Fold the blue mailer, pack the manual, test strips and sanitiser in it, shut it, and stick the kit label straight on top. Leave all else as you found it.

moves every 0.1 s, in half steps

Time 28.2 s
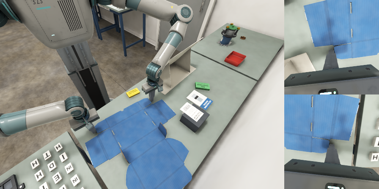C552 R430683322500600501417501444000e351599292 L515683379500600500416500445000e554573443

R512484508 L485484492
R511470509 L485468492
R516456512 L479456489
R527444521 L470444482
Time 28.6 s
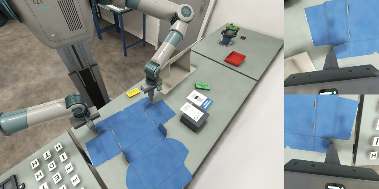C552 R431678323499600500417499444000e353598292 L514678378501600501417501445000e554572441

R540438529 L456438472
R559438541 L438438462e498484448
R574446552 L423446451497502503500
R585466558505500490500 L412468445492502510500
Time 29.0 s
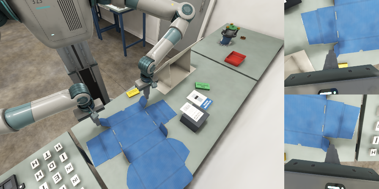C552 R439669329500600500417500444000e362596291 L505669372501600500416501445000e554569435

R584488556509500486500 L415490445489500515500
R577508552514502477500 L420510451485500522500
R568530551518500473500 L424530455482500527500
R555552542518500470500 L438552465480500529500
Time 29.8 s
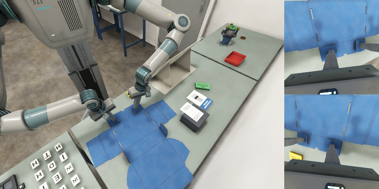C552 R457679340521597514420525446000e364607299 L488679361479597487419475447000e550581432

R499508501 L496508498
R486474494 L510474508
R475440485 L522440515e520456525
R467400476494500505500 L534402520503500494500e527432524
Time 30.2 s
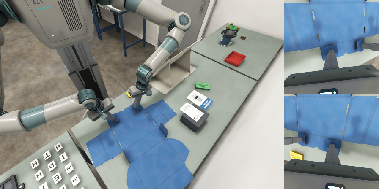C552 R455676339522597514420526446000e362606298 L490676362478597486419474447000e551579433

R463382469491500511514 L541382522506500489514e526420514
R454398444488500516500 L566398519509500483500
R443430411489500518540 L600430517511500482537
R436468385488500519528 L628468513514500482500
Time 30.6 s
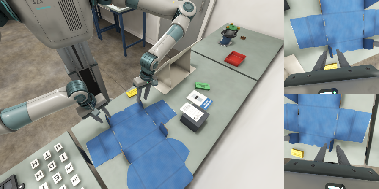C552 R448661329514599509418517445042e361596291 L502661365487599490418484446042e555567437

R432496369489500518516 L644496510514500482514
R437516365491500514500 L646516503
R443532363 L644530498
R454546366498500504500 L638546488
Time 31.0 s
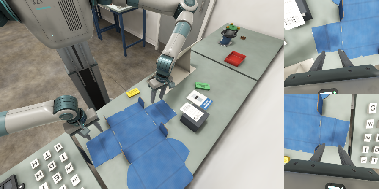C552 R439664308507600504417508445056e352589287 L525663365492600495417491445056e556563442

R465556375 L625554483
R479544411 L589544484
R488526451 L549526491
R495508483
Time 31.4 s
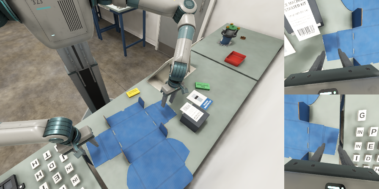C552 R436670294506600505417508445056e347588286 L539670362492600496417491445056e556565441

hold
hold
hold
R501530499 L501530499e497508481
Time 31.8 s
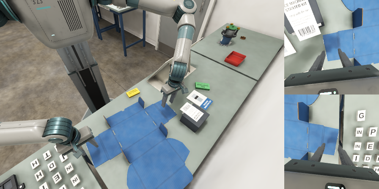C552 R435670294507600504417508445056e347588286 L539670363493600495417492445056e556566442

R506558497 L506558500e493522474
R506574497 L506572500e489536473
R504564499 L501562499e488536478
R507540505 L494538497
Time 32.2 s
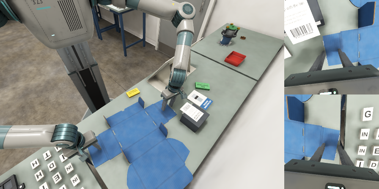C552 R437680293506600505417508445056e349592288 L540680362493600496417492445056e555569438

R508520509 L487518495
R509504510 L486504494
R508500509 L487500495
R507496507 L492496497
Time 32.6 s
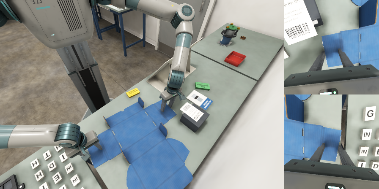C552 R437682293506600504417507445058e351594289 L539682362494600496417492445057e554571437

R507490507 L492490497
R508478509 L489478497
R509466510 L486466494
R515456513 L481456491499500501500
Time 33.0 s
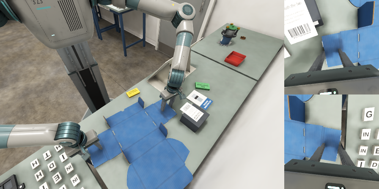C552 R438680294505600503417506445058e351593289 L539679362494600496417493445058e554570437

R516454515 L479454489
R501472504 L493472498
R485494492503498494500 L512494510497500506500
R478508488 L518508514
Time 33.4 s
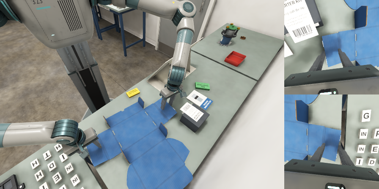C552 R438676294506600504417507444057e351591288 L539676361494600496417493445056e555568438

hold
hold
hold
L500498503
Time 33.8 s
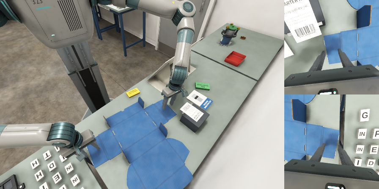C552 R436677293507600505418509444056e348591288 L541677363492600495417491445056e555568440

hold
R499508501 L499508501
R497524500499500501500 L494524500500500497500
R499536501 L492534500502500496500
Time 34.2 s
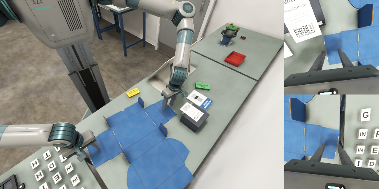C552 R436679293507600505417508444056e348591288 L541679363493600495417491445056e555569440

R499534501 L492532500
R501522501 L493522498
L493510498
R504502504 L492502497
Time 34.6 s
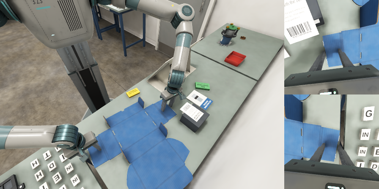C552 R436682293506600504417508444056e349593289 L540682362494600496417493445056e554571438

R507502507500500500500 L487502495
R511502509 L486500494
R512502510 L486500494
L489500494
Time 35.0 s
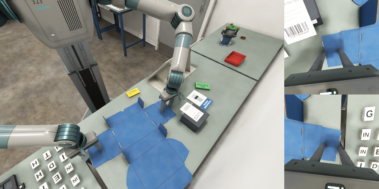C552 R437682293505600503417506444058e351593289 L539682362495600496417494445056e554571437

hold
R507502507
hold
hold
R507496507 L492496497
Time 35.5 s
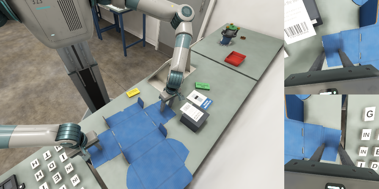C552 R437682293504600503417505444058e352593289 L539682362495600497417494445057e554572436

R507492507 L492490497
R508484509 L490482495
R509472510 L489472494
R512462510 L485462492
